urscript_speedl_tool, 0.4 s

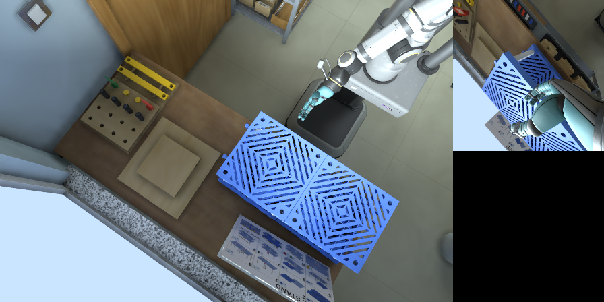R 267 954 350, -58 -11 -80, -16 99 -3, 45, tips 13 10 105, 18 68 105, 3 68 105. Base. Camera 1264, 0 98 22, 100 1 0

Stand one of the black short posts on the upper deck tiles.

speedl(in_tool([0.000, 0.000, 0.001, 0.00, 0.00, 0.00]), a=5)
rq_move(113)
set_thumb([0.000, 0.000, 0.000])
set_index([0.000, 0.000, 0.000])
set_middle([0.000, 0.000, 0.000])
set_base([0.056, -0.143, 0.000])
